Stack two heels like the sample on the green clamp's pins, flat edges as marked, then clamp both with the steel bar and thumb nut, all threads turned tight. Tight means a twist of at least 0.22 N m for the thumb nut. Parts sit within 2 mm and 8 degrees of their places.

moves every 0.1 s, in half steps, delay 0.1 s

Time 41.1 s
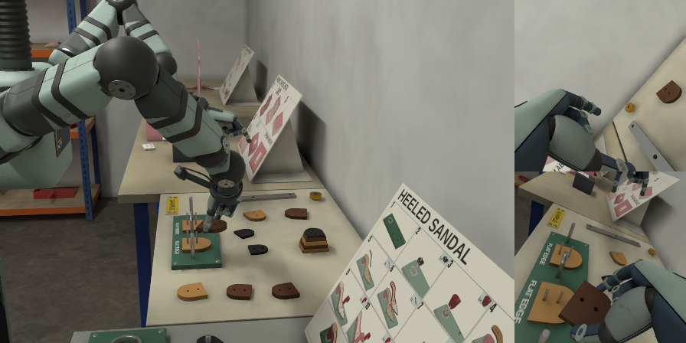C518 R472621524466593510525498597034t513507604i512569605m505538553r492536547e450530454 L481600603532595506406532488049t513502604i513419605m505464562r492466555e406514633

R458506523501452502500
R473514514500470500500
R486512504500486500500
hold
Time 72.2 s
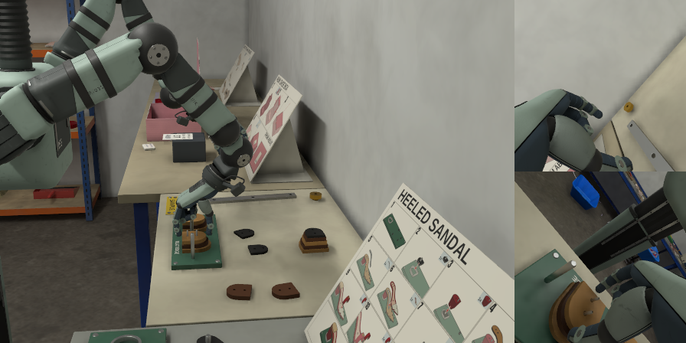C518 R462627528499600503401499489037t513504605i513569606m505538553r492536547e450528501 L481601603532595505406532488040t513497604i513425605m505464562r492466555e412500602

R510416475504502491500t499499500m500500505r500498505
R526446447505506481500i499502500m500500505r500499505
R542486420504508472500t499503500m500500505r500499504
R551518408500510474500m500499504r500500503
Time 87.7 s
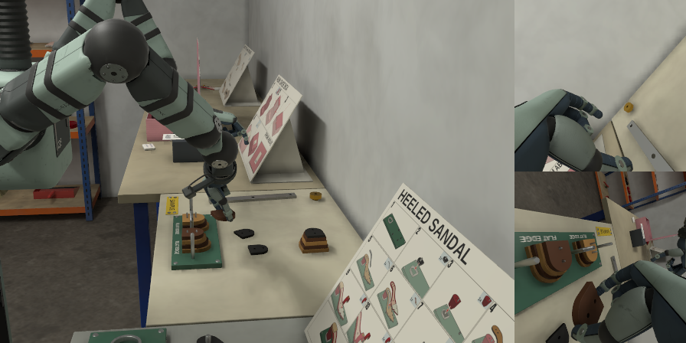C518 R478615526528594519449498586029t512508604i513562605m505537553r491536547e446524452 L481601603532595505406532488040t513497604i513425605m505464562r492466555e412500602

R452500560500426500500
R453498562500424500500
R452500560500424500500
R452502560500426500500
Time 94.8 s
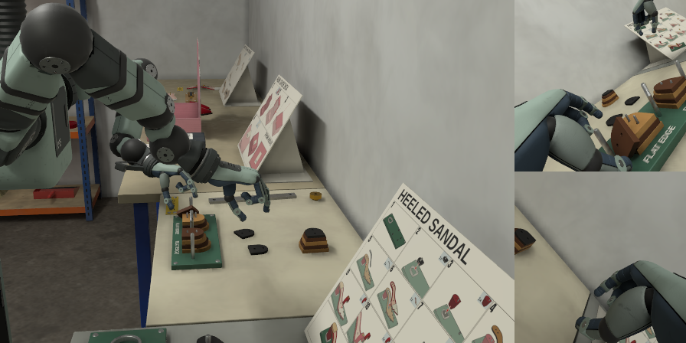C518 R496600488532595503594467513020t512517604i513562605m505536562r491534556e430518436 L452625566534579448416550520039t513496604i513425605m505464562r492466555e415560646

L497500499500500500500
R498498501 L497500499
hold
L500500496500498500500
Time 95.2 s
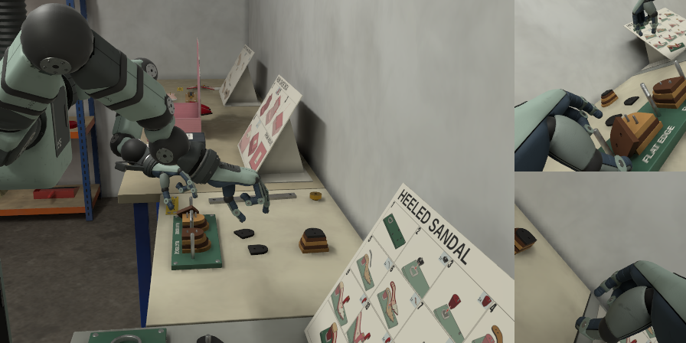C518 R496601489532595503594468513020t512517604i513562605m505536562r491534556e431518436 L452625565533579448416549521039t513496604i513425605m505464562r492466555e415560646

L502508485500494504500
L506514475501492506500
L507518477
L507518484501498502500t500498500i500503500
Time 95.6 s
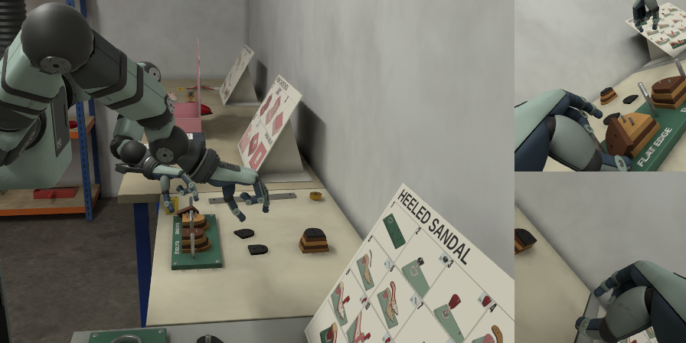C518 R496601489532595503594468513020t512517604i513562605m505536562r491534556e431518436 L453626563533580450414547518039t513496604i513425605m505464562r492466555e418563644

L503512493t500495500i500505500
L499510494i500505500
Lt500496500i500505500r500500501
Lt500496500i500505500
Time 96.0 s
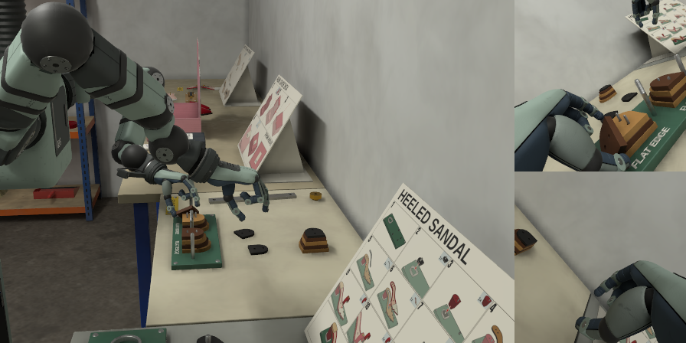C518 R495600489532595503594467513020t512517604i513562605m505536562r491534556e431518436 L454628561534580450413547517033t513493604i513429605m505464562r492466554e420565642

Lt500496500i500505500
Lt500496500i500505500
Lt500496500i500502500
Lt500496500i500505500
Lt501489499i501511498m500500498r500500499
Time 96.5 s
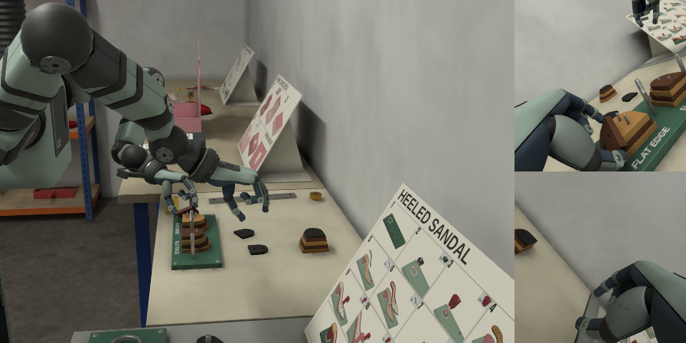C518 R496601489532595503594468513020t512517604i513562605m505536562r491534556e431518436 L454628561534580451413547517027t513489604i512434605m505464562r492466554e420566641

Lt501483497i502518496m500500497r500500498
Lt500489499i501511499m500500499r500500499
Lt499500500i500499501m500500501r500500501
Lt500503500i500496501
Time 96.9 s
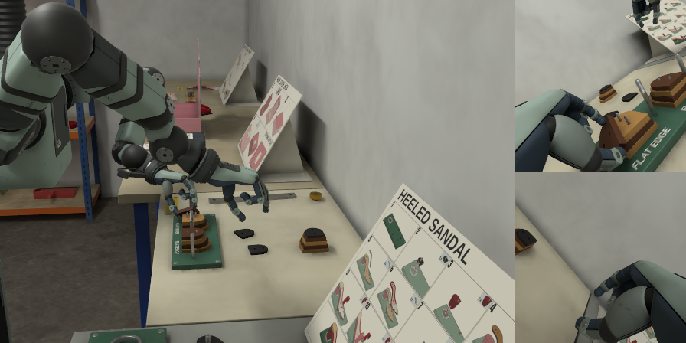C518 R496601489532595503594468513020t512517604i513562605m505536562r491534556e431518436 L454628561534580451413547516022t513486604i512438605m505464560r492466553e421565641

Lt499504500i500495500m500500502
Lt500504500m500500501
Lt500503500i500496500
Lt500505500i500493500
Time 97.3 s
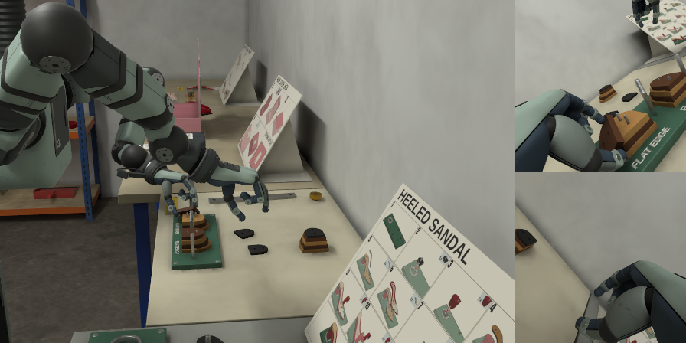C518 R496600489532595503594467513020t512517604i513562605m505536562r491534556e431518436 L454628561534580451413547517027t512489604i512435605m505464562r492466553e421566641

Lt500505500i501490500m500500501r500501502
Li501491500
Li500497500
Li500501500m500499501r500501503
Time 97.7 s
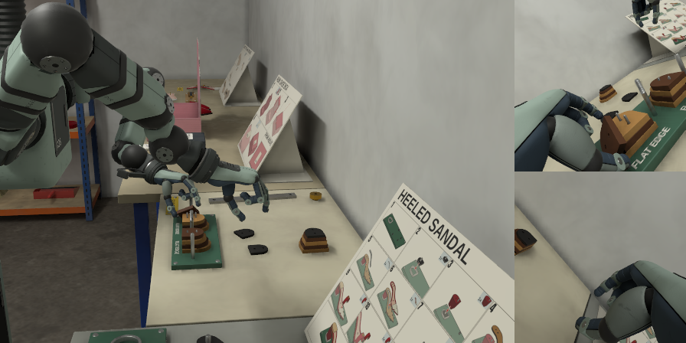C518 R496600489532595503594467513020t512517604i513562605m505536562r491534556e431518436 L454628561534580451413547517037t512494604i513425605m505464562r492466554e421566641

hold
hold
L492492502r499500503
L490478513498502501500
L492474521489506502500r500499500
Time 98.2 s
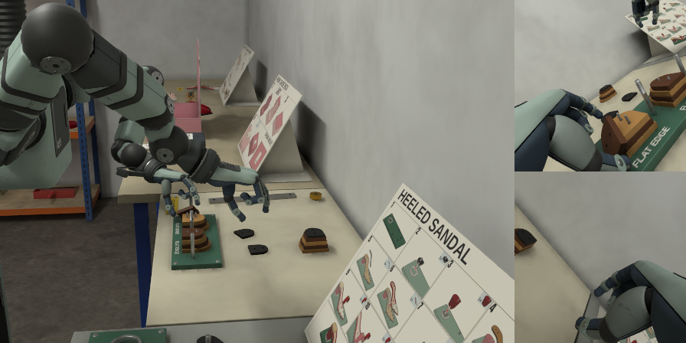C518 R496601489532595503594468513020t512517604i513562605m505536562r491534556e431518436 L454627562533580451413547517038t513495604i513426605m505463563r492467557e420565642

L493478528477510505500r500499499
L500488531469516510500
L504496530463520513500r500500499
L506500529462522514500
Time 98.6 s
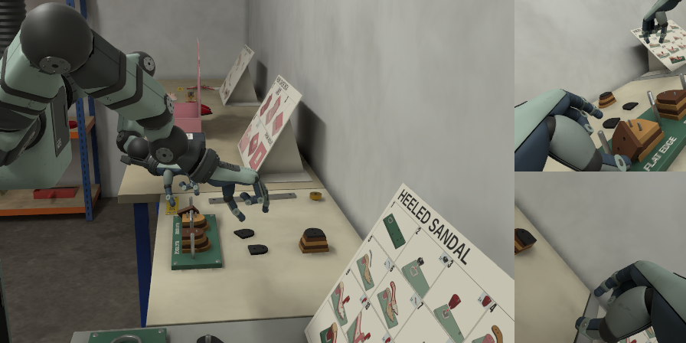C518 R496600489532595503594467513020t513517604i513562605m505536562r491534556e431518436 L453623567525571434412545516038t513495604i513426605m505463563r491466556e413555647

L506502525465520512500
L504502518473514510500
L502500511481510507500
L500498504489506505500
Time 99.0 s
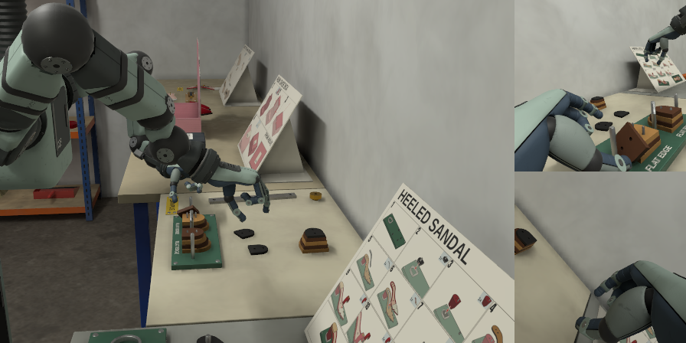C518 R496601489532595503594468513020t512517604i513562605m505536562r491534556e431518436 L454623572510556417411542517038t513495604i513426605m505463563r491466556e411555648

hold
hold
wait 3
Lt500504501i501496501m500500509r500501504
Lt500509500i503492500m499492526r500499520
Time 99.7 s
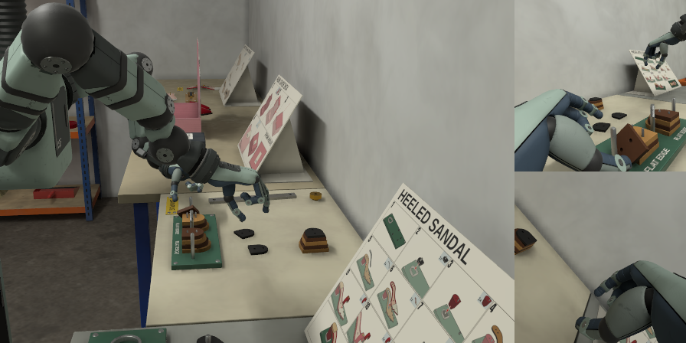C518 R496601489532595503594468513020t512517604i513562605m505536562r491534556e431518436 L454623572508553416410541518038t513495604i513426605m505463563r491466556e411556648

Lt500513499i504490500m498468539r498477542
Lt500511498i504489498m499450532r498454542
Lm499455517r497446525
Lt500504499m500478503r500467507
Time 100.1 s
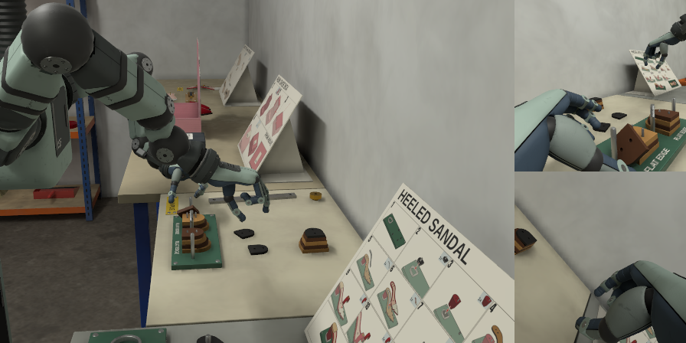C518 R496601489532595503594468513020t513517604i513562605m505536562r491534556e431518436 L454623572508553416410541518075t513508604i517414605m503427605r489438602e411556648

Lm500491499r500485499
Lr501493499
hold
hold
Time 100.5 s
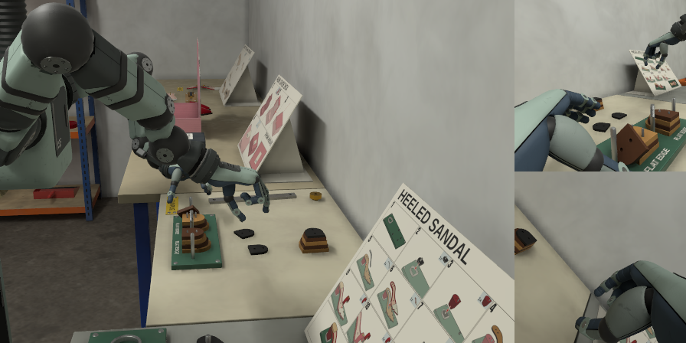C518 R496601489532595503594468513020t512517604i513562605m505536562r491534556e431518436 L454623572508553416410541518080t512511603i518411604m503412605r489412603e411556648

Lm500499500
hold
Lt500498501i500501501m500501500
L499502494t500491501i500508501m500505500r500504500
L499508484t500490501i500509501m500508500r500507500
L500514477499500498500t500492501m500510500r500510499
L499516475t500494500i500505500m500505500r500510499
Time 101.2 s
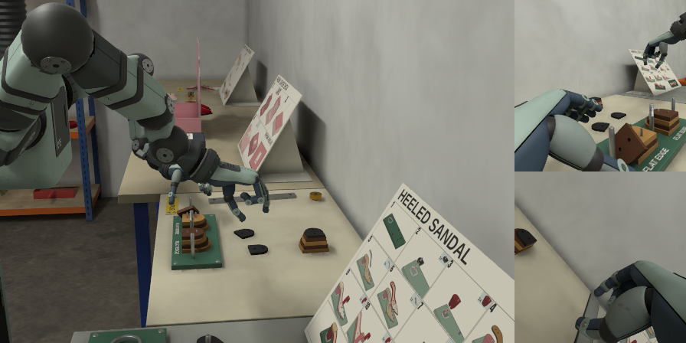C518 R496601489532595503594468513020t512517604i513562605m505536562r491534556e431518436 L454624570508553416410541518074t512504604i517418605m503415605r490414603e412557648

L499516475t500495500i500505500m500505500r500504500
L500514474501498497500t500497500i500502500m500501500r500504500
L500512477t500491500i500506500m500504500
L500510481t500499500i500501500
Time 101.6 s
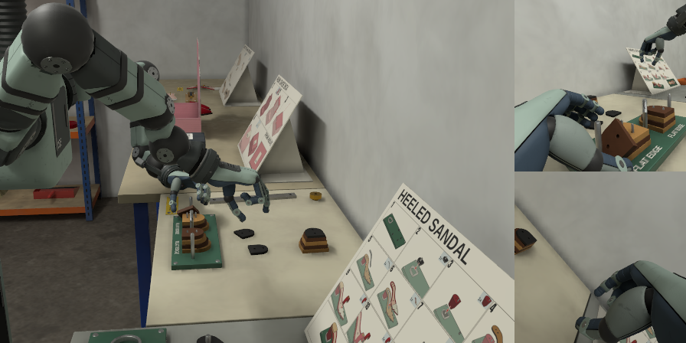C518 R496601489532595503594468513020t512517604i513562605m505536562r491534556e431518436 L455627565509552415411542517062t512497604i517423605m503422605r490422602e416562645

L499508484t500495500i500504500m500502500
L499508484t500503500i500499500m500501500
L500506488
hold
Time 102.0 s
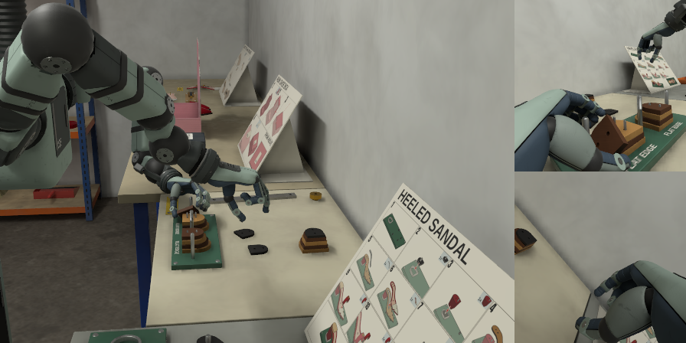C518 R496601489532595503594468513020t512517604i513562605m505536562r491534556e431518436 L455630561509553415411542517055t512494604i517427605m503424605r490425602e419565643

hold
Lt500498500i500503500m500502500r500502500
Lt500495500i500506500m500505500r500505500
Lm500505500r500505500
Lt500495500i500505500m500505500r500505500
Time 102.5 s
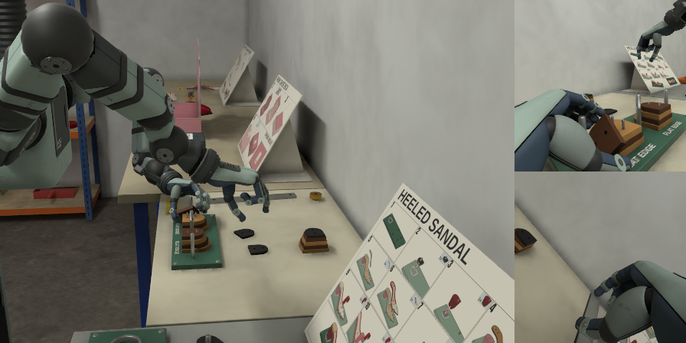C518 R496601489532595503594468513020t512517604i513562605m505536562r491534556e431518436 L455630561509553415411542517055t512494605i517428605m503426605r490426602e419566642

Lt500496500i500505500m500505500r500505500
Lt500496500i500505500m500505500r500505500
Lt500496500i500505500m500505500r500505500
Lt500501500i500499500m500505500r500505500
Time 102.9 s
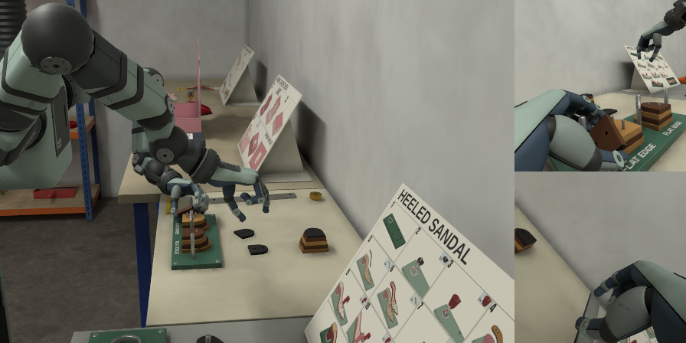C518 R496601489532595503594468513020t512517604i513562605m505536562r491534556e431518436 L455630561509553415411542517044t512490605i517434605m504433605r490433602e419566642

Lt500497500i500501500m500501500r500505500
Lt501489499i500505500m500501500
Lt501481497i500510499m500503499r500502500
Lt501480497i500510499m500504499
